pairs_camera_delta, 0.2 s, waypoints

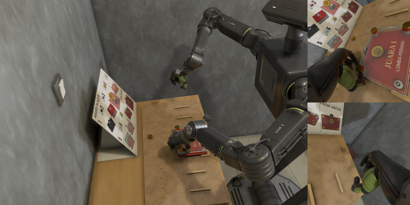R 134 -80 1533, 11 79 60, -68 -38 63, 21, tips 17 22 106, 17 72 108, 7 43 74, -10 41 65, -21 39 60. L 120 215 1278, 12 79 60, 75 32 -58, 11, tips 18 -29 107, 18 -65 108, 7 -45 63, -10 -43 56, -22 -42 51. Base. Camera 992, -11 -80 -59

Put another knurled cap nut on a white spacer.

R: position x=+0 y=+0 z=+0 thumb thumb_x=+0 thumb_y=+1 thumb_z=+0 index index_x=+0 index_y=+0 index_z=+0 middle middle_x=+0 middle_y=+0 middle_z=-1 ring ring_x=+0 ring_y=+0 ring_z=+0 little little_x=+1 little_y=+0 little_z=-1 | L: position x=+1 y=-1 z=-1 rotation rx=-1.9 ry=-13.1 rz=-9.9 grip=+6 thumb thumb_x=+0 thumb_y=+5 thumb_z=+1 index index_x=+0 index_y=-4 index_z=+0 middle middle_x=+0 middle_y=+1 middle_z=+0 ring ring_x=+0 ring_y=+0 ring_z=+0 little little_x=+1 little_y=+1 little_z=+1 | base forward=+0 left=+0 turn_left=+0.0
